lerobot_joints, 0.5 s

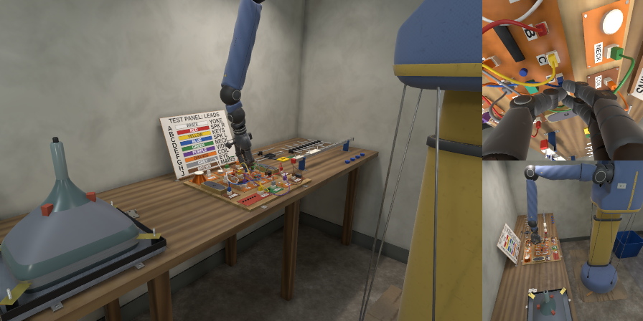R joints -8 95 -68 95 -33 -5 -166, 72 -867 792, -33 -10 -94, -16 -97 16, 0, tips 0 -4 174, 15 9 177, -15 9 178. Torso joints 921. Base. Camera 953 210 1232, -59 -75 -29, -79 61 0
{"j1.pos": -7.6, "j2.pos": 95.4, "j3.pos": -68.5, "j4.pos": 95.2, "j5.pos": -33.2, "j6.pos": -4.9, "j7.pos": -166.1, "grip.pos": 0, "thumb_x.pos": 0.0, "thumb_y.pos": -4.3, "thumb_z.pos": 174.3, "index_x.pos": 15.2, "index_y.pos": 8.5, "index_z.pos": 177.2, "middle_x.pos": -15.2, "middle_y.pos": 8.9, "middle_z.pos": 177.5, "t1.pos": 921.4, "forward.pos": 0.0, "left.pos": 0.0, "turn_left.pos": 0.0}

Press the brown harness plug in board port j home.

{"j1.pos": -7.6, "j2.pos": 95.7, "j3.pos": -68.5, "j4.pos": 95.4, "j5.pos": -33.2, "j6.pos": -4.8, "j7.pos": -166.1, "grip.pos": 9, "thumb_x.pos": 0.0, "thumb_y.pos": -19.4, "thumb_z.pos": 176.7, "index_x.pos": 15.2, "index_y.pos": 17.2, "index_z.pos": 178.2, "middle_x.pos": -15.2, "middle_y.pos": 17.4, "middle_z.pos": 178.6, "t1.pos": 921.7, "forward.pos": -0.2, "left.pos": 0.0, "turn_left.pos": 0.0}
